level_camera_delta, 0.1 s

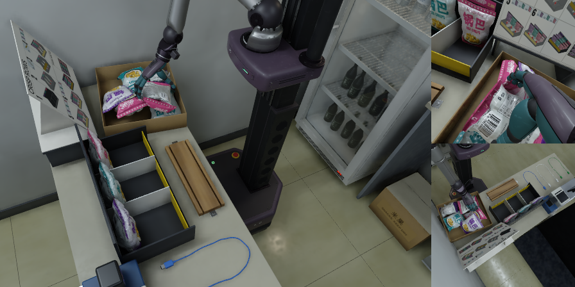R -165 928 1008, 18 96 -23, -92 8 -38, 96, tips 15 -26 115, 21 120 115, 4 121 116, -13 121 113, -28 116 93. Base. Camera 1896, 6 77 63, 100 -8 0

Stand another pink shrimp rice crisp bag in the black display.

R500500500500500500500t500500500i500500500m500500500r500500500l500501500
